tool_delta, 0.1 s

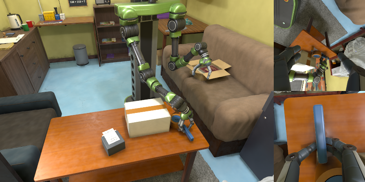R 334 924 831, 7 96 -26, -97 0 -25, 17, tips 0 -13 144, 12 22 146, -12 22 146. L 507 704 1207, -26 88 -39, 79 -4 -61, 100, tips 0 59 146, 12 -58 147, -12 -58 146. Base. Camera 956, -1 58 82, 100 2 0

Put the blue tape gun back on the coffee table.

R499500500500499500503t500499499i500503500m500503500 L500500500500500500501t500500500i500500500m500500500 B500500500
